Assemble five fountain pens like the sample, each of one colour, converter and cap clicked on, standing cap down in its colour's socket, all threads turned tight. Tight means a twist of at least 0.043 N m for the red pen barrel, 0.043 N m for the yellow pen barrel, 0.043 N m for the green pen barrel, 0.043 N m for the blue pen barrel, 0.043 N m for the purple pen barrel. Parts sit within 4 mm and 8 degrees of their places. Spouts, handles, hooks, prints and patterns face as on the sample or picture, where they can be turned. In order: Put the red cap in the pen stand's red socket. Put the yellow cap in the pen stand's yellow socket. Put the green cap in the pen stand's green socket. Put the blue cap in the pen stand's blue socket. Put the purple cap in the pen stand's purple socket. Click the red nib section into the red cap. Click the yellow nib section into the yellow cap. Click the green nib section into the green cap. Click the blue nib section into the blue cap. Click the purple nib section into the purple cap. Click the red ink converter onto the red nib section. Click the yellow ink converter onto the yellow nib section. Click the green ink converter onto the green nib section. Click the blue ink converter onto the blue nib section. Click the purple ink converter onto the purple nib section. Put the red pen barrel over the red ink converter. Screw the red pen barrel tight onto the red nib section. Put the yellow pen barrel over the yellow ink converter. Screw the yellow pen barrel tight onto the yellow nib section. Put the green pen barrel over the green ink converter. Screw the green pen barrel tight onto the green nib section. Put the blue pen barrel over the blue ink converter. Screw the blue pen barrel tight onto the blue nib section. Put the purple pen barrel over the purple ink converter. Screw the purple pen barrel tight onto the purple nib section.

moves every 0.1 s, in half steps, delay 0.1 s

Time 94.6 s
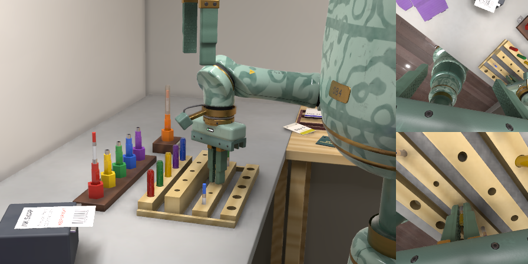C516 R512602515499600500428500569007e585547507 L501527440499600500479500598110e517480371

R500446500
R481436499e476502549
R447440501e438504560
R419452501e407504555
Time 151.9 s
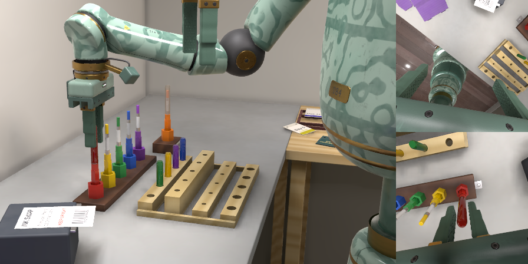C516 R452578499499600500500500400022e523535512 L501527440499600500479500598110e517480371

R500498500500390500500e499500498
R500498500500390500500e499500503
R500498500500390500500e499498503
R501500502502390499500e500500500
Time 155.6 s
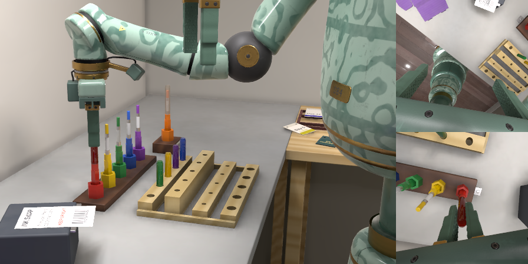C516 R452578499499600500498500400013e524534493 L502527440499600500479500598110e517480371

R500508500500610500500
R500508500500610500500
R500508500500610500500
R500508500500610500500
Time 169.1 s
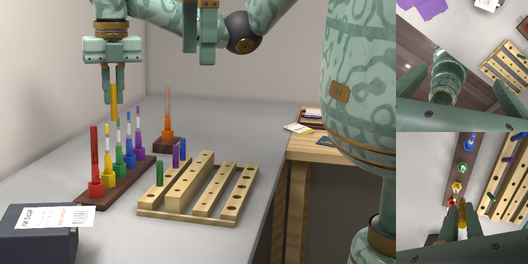C516 R458561514500600500589500546013e523526539 L501527440499600500479500598110e517480371

R485498497500426500500
R494502497500452500500
hold
hold
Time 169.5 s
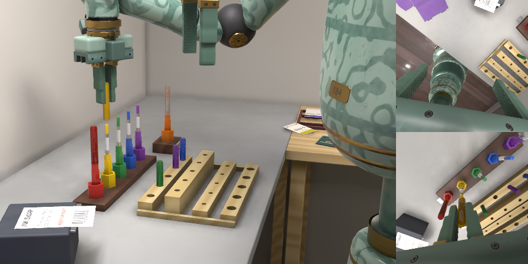C516 R456561514500600500565500576013e521524539 L501527440499600500479500598110e517480371

hold
R500506500
R500514500
R502518499
R502520499
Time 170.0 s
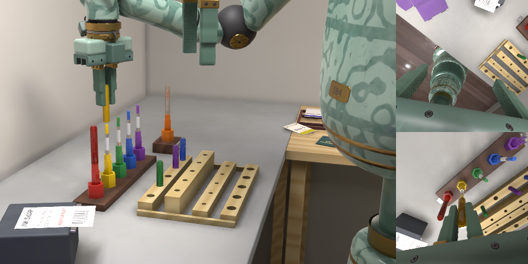C516 R455562514500600500565500576013e522525539 L501527440499600500479500598110e517480371

R500528500
R500536500
R500538500
R503538501
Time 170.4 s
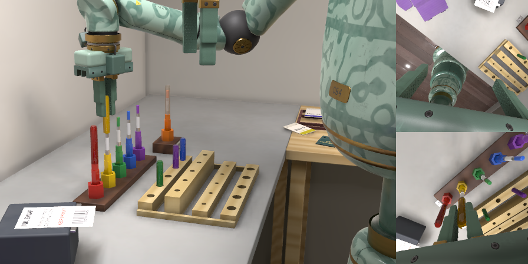C516 R455569514500600500565500576013e524529535 L501527440499600500479500598110e517480371

R503532501
R500522500
R500514500
R502510499
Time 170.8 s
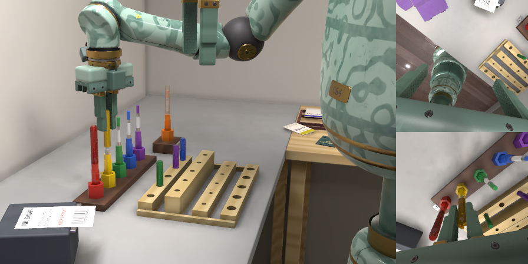C516 R455576514500600500565500576013e525531533 L501527440499600500479500598110e517480371

R502508499
R500506500
R500504500
hold
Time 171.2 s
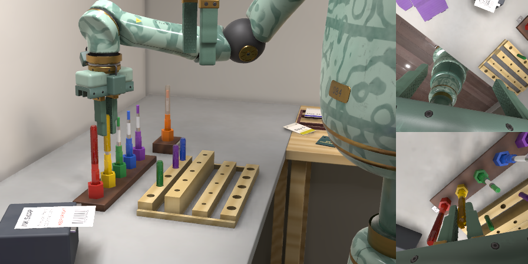C516 R455577514500600500565500576013e525531532 L501527440499600500479500598110e517480371

hold
hold
hold
R502504499498514501500
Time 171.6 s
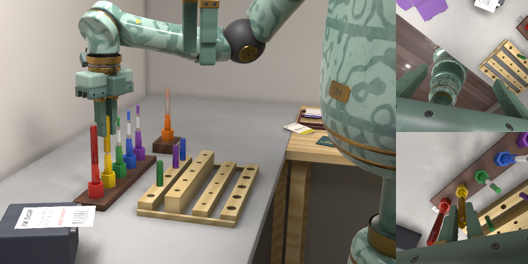C516 R455578514500600500565500576013e525532532 L501527440499600500479500598110e517480371

R502510499500534500500
R501508502500566500500
R501506502500594500500e506522448
R501506502500608500500
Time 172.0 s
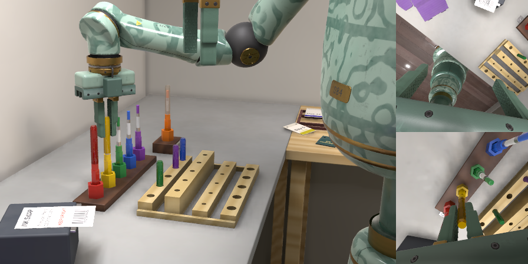C516 R455578514499600499587501549013e526533529 L502527440499600500479500598110e517480371

R502506499502610499500
R503506501502610499500
R501506502500612500500
R501506502499612498500
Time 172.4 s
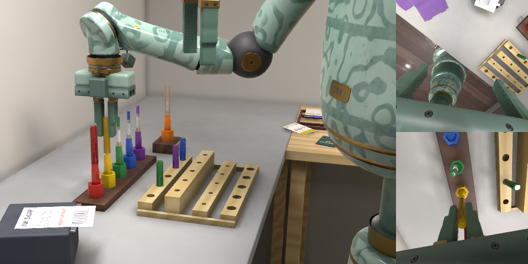C516 R455578514499600499592501460013e527537516 L501527440499600500479500598110e517480371

R502506499501610497500
R502506499502610499500
R502506499502610499500
R503506501500610500500
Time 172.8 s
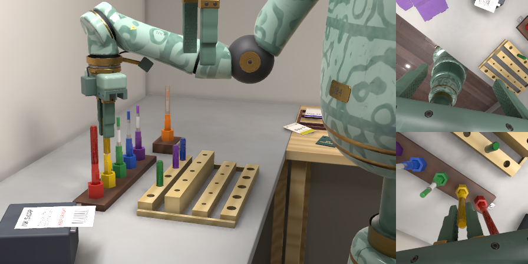C516 R455578514499600499544500410013e527537508 L501527440499600500479500598110e517480371

R502506499500610500500
R502506499501610497500
R500506500501610497500
R500506500502610499500e494492471
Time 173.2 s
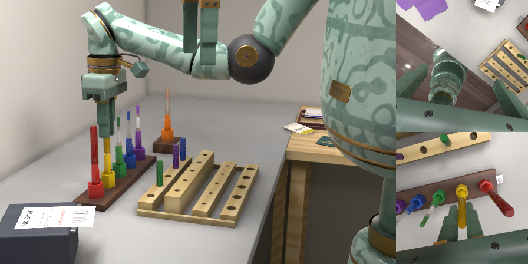C516 R455578514499600499465499406013e525536497 L501527440499600500479500598110e517480371

R502506499500610500500
R503506501500612500500
R500506500499612498500e493490476
R500506500499610498500
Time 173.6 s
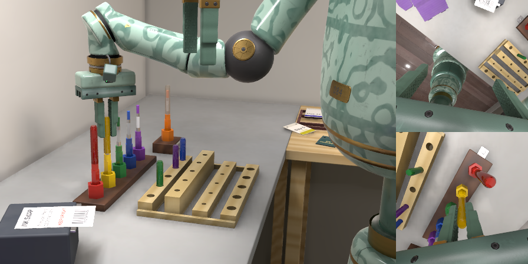C516 R455578514499600499408499461013e524534490 L501527440499600500479500598110e517480371

R500506500499610498500
R502506499502610499500
R502506499502610499500
R500506500499610498500
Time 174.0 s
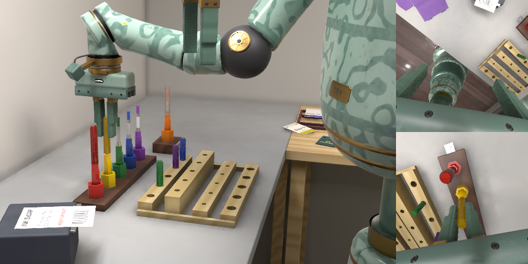C516 R455578514499600500413499549013e522530484 L501527440499600500479500598110e517480371

R500504500499610498500e495492491
R500504500500610500500
R501504502500612500500
R501504502500612500500e497494495
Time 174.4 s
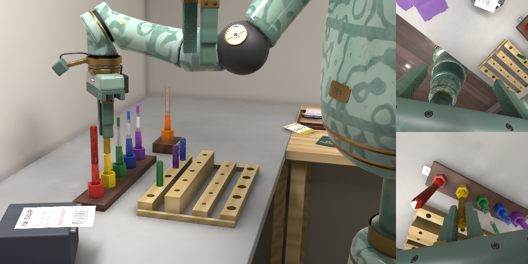C516 R455578514499600500465500594013e521529482 L501527440499600500479500598110e517480371

R500504500500608500500
R501504502499594498500
R501504502500576500500
R500504500500544500500
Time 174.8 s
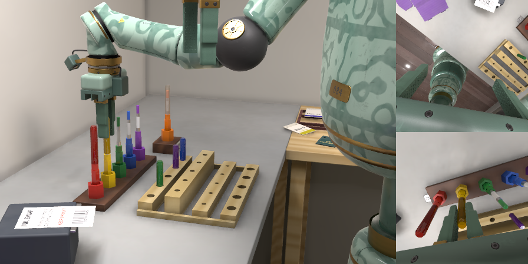C516 R455578514499600499543501590013e520527480 L501527440499600500479500598110e517480371

hold
hold
R501504502500500500510
R500504500500500500509
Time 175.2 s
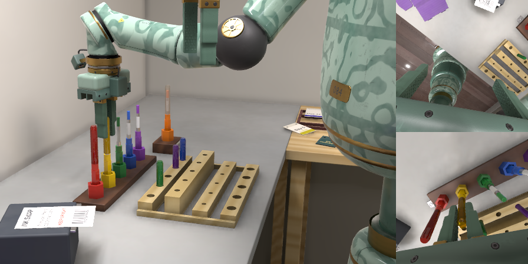C516 R455578514499600500549501587019e519526480 L501527440499600500479500598110e517480371

R500504500
hold
R503498501500498500500e504506507
R501494502500486500500e506514515
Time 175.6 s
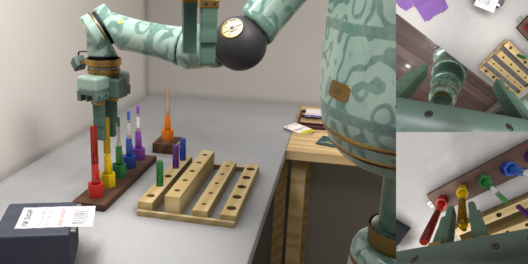C516 R455579514500600499548501588022e520527481 L501527440499600500479500598110e517480371

R501492502500466500500e509518520
R500496500500436500500e508514518
R500498500498410501500
R499498498498398501500
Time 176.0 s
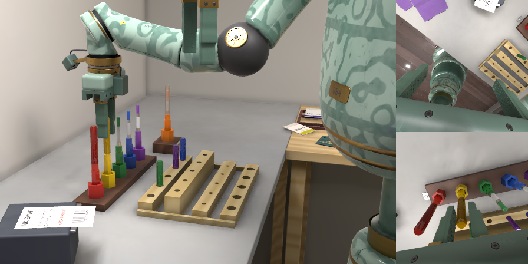C516 R455578514500600499506501600022e521530484 L501527440499600500479500598110e517480371

R502500499500396500500e508512518
R502500499500394500500
R501500502498394501500
R500500500498396501500e509514523
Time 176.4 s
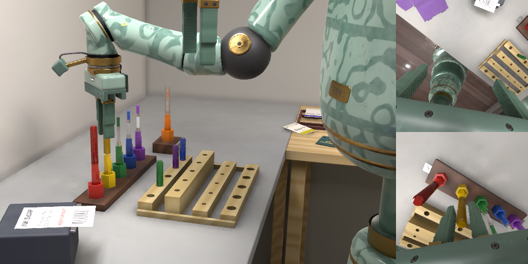C516 R455578514500600499434500575022e523532488 L501527440499600500479500598110e517480371

R502500499500396500500
R502498499500394500500
R503498501498394501500
R503500501498396501500
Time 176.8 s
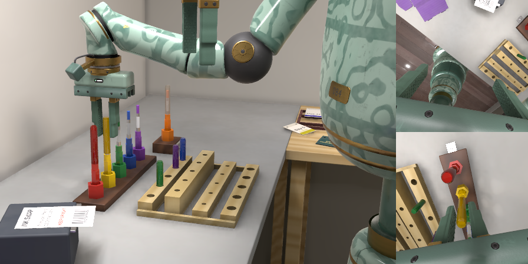C516 R455578514500600499400500507022e524535494 L501527440499600500479500598110e517480371

R502500499499396503500
R500500500501396502500
R500498500500394500500
R501498502500394500500e508506546
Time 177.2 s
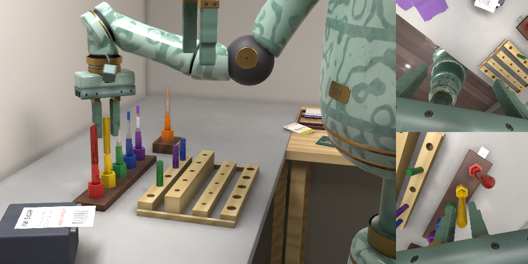C516 R455578514500600500424500435022e526537500 L501527440499600500479500598110e517480371

R501498502498396501500
R501500502498396501500
R503500501498396501500
R503498501500396500500
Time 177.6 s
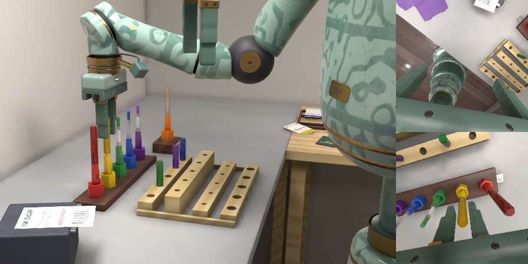C516 R455578514499600500492500400022e527538509 L501527440500600500479500598110e517480371

R501498502500396500500e503496552
R500500500498396501500
R500500500498396501500
R500498500498396501500e499496522
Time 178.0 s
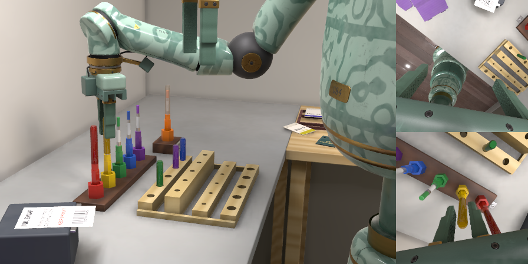C516 R456578514499600500564500423022e527536519 L501527440499600500479500598110e517480371

R500498500500396500500e498498504
R500500500500394500500e498500501
R500500500500398500500e498500501
R500498500500410500500e499498503
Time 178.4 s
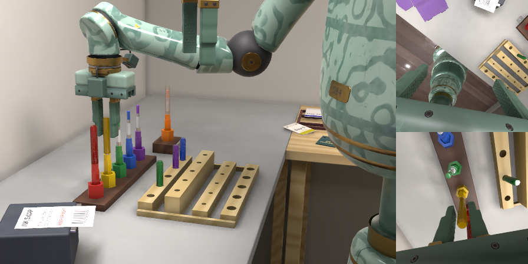C516 R455578514499600500599501489022e527536520 L501527440499600500479500598110e517480371

R500498500500428500500
R500498500500460500500
R503500501499486498500
R502500499
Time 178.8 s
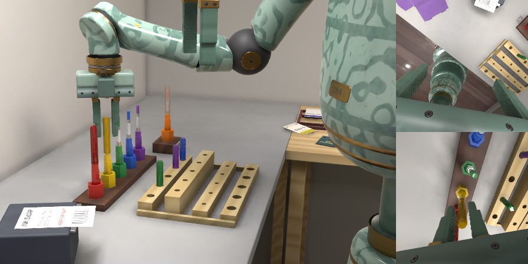C516 R455578514499600500597501523022e527536522 L501527440499600500479500598110e517480371

hold
R500498500498502501488
hold
R502500499500500500496
